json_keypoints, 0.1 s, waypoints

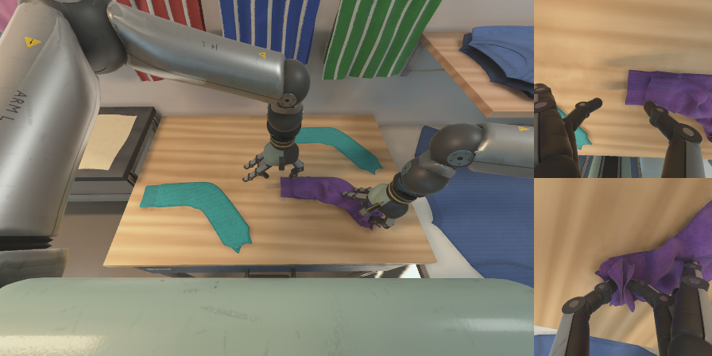R 356 -307 820, 5 3 -100, 87 49 6, 4, tips 0 -15 144, 23 89 140, 0 7 144, -23 83 144. L 462 -38 874, 0 0 -100, -2 -100 0, 60, tips 0 40 145, 23 -100 131, 0 -38 146, -23 -100 131. Base. Head 0 57. Camera 124 -2 1389, 54 0 -84, 0 -100 0
{"right": {"points": [349.7, -310.6, 939.9, 345.8, -313.0, 819.4, 366.6, -301.3, 820.9], "thumb": [0.0, -14.6, 143.6], "index": [23.0, 88.6, 140.3], "middle": [0.0, 7.0, 144.2], "ring": [-23.0, 82.9, 143.8]}, "left": {"points": [462.7, -38.1, 994.4, 461.6, -77.7, 874.2, 462.9, 2.4, 874.5], "thumb": [0.0, 39.8, 144.7], "index": [23.0, -100.1, 131.5], "middle": [0.0, -38.0, 146.1], "ring": [-23.0, -100.3, 131.3]}, "base": [0.0, 0.0, 0.000], "head": [0.001, 1.002]}

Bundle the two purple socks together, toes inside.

{"right": {"points": [351.7, -308.6, 948.9, 349.0, -310.6, 828.5, 366.4, -300.8, 829.6], "thumb": [0.0, 12.2, 128.7], "index": [23.0, 88.9, 140.3], "middle": [0.0, -29.7, 118.4], "ring": [-23.0, 88.2, 139.9]}, "left": {"points": [463.0, -38.6, 994.6, 461.4, -78.6, 874.5, 463.8, 2.1, 874.7], "thumb": [0.0, 40.1, 144.7], "index": [23.0, -102.5, 129.1], "middle": [0.0, -38.4, 146.1], "ring": [-23.0, -102.7, 129.1]}, "base": [-0.5, -0.1, 0.000], "head": [0.001, 1.000]}
